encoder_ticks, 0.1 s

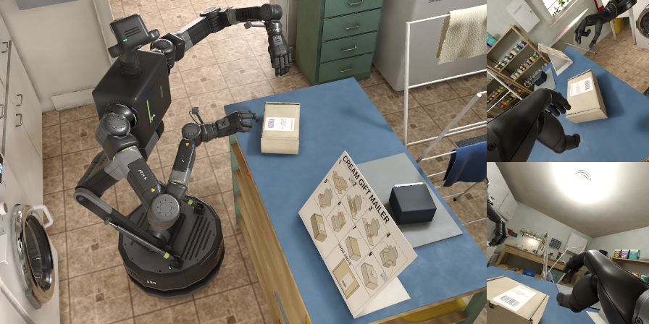R joints 61 37 -75 137 -17 -64 90, 438 21 196, 63 54 -56, 60 11 79, 40, tips 15 20 125, 24 75 126, 6 74 126, -10 40 66, -21 39 60. L joints 80 74 -57 94 114 -78 -39, 455 350 203, 4 -8 -100, -50 86 -9, 51, tips 15 -14 124, 21 -79 125, 4 -80 125, -12 -80 122, -27 -82 109. Torso joints 276. Base. Camera 814 -1251 1412, -21 65 -73, 96 27 -4
2738,2471,1189,3605,1850,1318,3074,40,15,20,125,24,75,126,6,74,126,-10,40,66,-21,39,60,2959,2888,1403,3119,3349,1158,1609,51,15,-14,124,21,-79,125,4,-80,125,-12,-80,122,-27,-82,109,276,0,0,2048

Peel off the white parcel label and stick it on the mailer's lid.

done
